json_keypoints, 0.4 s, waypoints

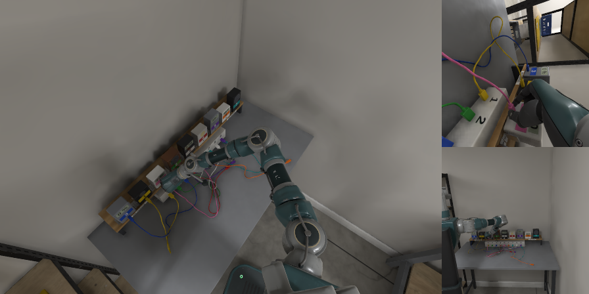R 629 -279 124, 63 -12 -77, 19 98 0, 0, tips 16 36 124, 16 58 126, 6 45 62, -10 43 56, -22 42 51. Base. Camera 218 24 1119, 21 -51 -83, -92 -39 0
{"arm": {"points": [553.1, -264.3, 215.9, 626.9, -288.9, 124.0, 630.8, -269.0, 124.1], "thumb": [16.0, 36.3, 124.2], "index": [15.6, 58.3, 125.8], "middle": [6.5, 44.8, 62.4], "ring": [-10.0, 42.8, 55.6], "little": [-21.9, 41.7, 50.6]}, "base": [0.0, 0.0, 0.000]}

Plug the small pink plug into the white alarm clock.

{"arm": {"points": [554.5, -264.6, 216.2, 628.5, -289.3, 124.5, 632.4, -269.7, 124.6], "thumb": [17.0, 59.3, 115.2], "index": [19.9, 34.4, 116.0], "middle": [6.4, 44.8, 62.8], "ring": [-10.1, 42.8, 55.7], "little": [-21.5, 41.6, 50.8]}}
